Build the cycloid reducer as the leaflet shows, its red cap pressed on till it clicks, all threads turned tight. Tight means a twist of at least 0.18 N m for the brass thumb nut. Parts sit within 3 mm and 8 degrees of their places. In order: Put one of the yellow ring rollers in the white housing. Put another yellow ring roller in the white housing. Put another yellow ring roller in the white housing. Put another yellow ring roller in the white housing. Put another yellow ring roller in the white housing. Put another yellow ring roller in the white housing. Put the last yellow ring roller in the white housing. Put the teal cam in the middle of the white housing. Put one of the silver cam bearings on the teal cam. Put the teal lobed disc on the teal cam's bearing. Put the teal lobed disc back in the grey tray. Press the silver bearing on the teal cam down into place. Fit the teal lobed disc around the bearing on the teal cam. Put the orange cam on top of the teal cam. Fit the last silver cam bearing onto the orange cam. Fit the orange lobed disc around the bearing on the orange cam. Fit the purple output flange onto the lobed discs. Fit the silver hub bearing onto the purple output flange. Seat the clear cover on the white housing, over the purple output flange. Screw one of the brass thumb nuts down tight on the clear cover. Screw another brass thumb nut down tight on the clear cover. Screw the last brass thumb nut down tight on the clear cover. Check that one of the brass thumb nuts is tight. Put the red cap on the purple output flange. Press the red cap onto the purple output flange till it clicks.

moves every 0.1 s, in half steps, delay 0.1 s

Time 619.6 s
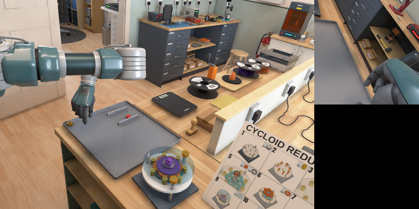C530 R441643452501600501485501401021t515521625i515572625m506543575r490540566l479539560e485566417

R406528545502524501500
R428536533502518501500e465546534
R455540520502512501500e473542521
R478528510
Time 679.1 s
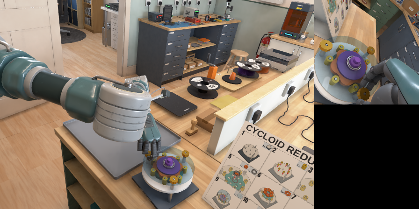C530 R508635399499600500547501412022t515528625i523565625m506565626r490540566l479539560e489560344

R498498499501504498500t500499500i500495500m500499500
R498498499501516498500t501509498i500497499m500495498
R498498501500528500500t503526492i498491497m500489495r500500497l500500498
R495500503500522500500t505539483i497485493m499483491
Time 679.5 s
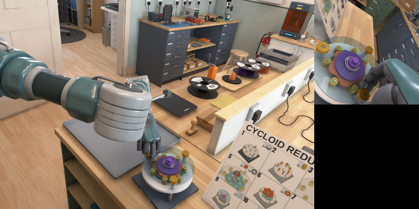C530 R508634398499600500540501408019t515528625i524562625m506564626r490540566l479539560e489561344

R496498501500510500500t504531487i498488495m499486493r500500497l501500497
R496498499t505529488i498487495m499485493r500500497l501501497
Rt506532486i498485494m500483492r500500497
R496498499500502500500t507537482i497482493m499480490r500500497l500500498
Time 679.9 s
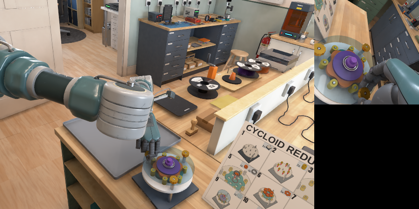C530 R508635399499600500533501406017t513531624i524562625m506564625r490540562l479540556e490561346

R496498499500518500500t507539480i497481492m499479489r500500497l500500498
R499498498500534500500m499479490l500500498
R499498498500544500500m501480490r500501497l500501498
R496498499500542500500
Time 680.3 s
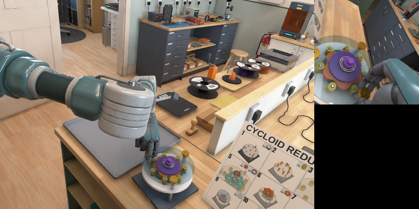C530 R508635399499600500518501402015t511532624i525560624m503563625r490540559l479540553e490561347

R496498499500528500500t511539480l500501498
Rt513538481r500501499
hold
hold
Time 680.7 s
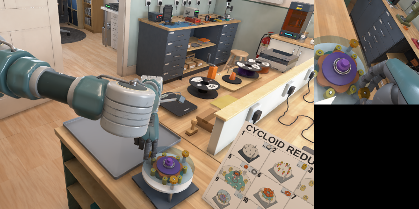C530 R508635399499600501502501400014t509532623i526560624m504563625r490541557l478541551e491562349

R497498497501516498500t514538480i495482492r499501499l500501500
R497498497501532498500
R497498497500540500500e504496509
R499498498500538500500t516538480i494482492r500501499
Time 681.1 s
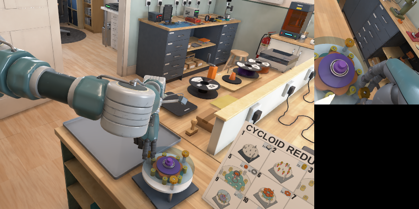C530 R508635399500600501489501401013t508533623i527559624m504563625r490542556l478542551e491562349

R497496497500524500500
R496496499500510500500t518538480m501478489
R494498498
hold
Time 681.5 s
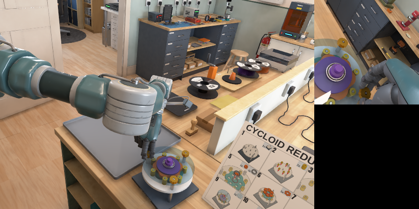C530 R509635399499600501475501403014t511532624i525558624m508565625r490543556l478542551e491561350

Rt512531487i496487494m497482492
Rt504511497i498496499m497493498
Rt499500500i500501500m499500500
Rt500499500i500502501m500501500
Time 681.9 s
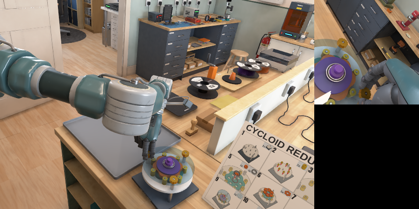C530 R509635398500600501475501403016t511531624i525558624m508566626r490543556l478542551e491561350

R494498500t500499500i500503500m500501500
Rt501499500i500503500m499502500
Rt501495499i500506499m499505499r500499501l500499501
Rt503493499i500509500m499505499r500499502l500500503
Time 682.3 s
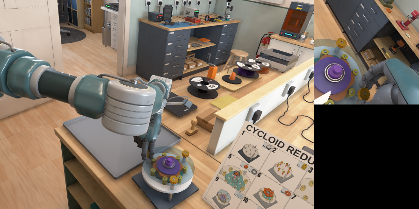C530 R508634398499600501475501403022t511528624i526562625m508568626r490543556l478542551e491561350

Rt503494500i498508501m499502500r500498506l500499504
Rt503498501i498504501r500499504l501498506
Rm499499500r500497504
Rr500498503l500499502
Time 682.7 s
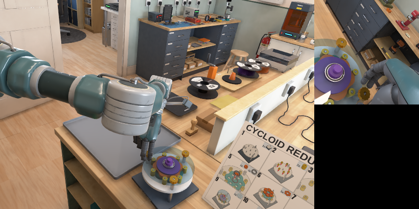C530 R508635398499600501475501403034t514522624i524571625m507571626r490541561l478540556e491561350

Rr500499503l500500502
R496496499
R498494499
R501480496r500501502
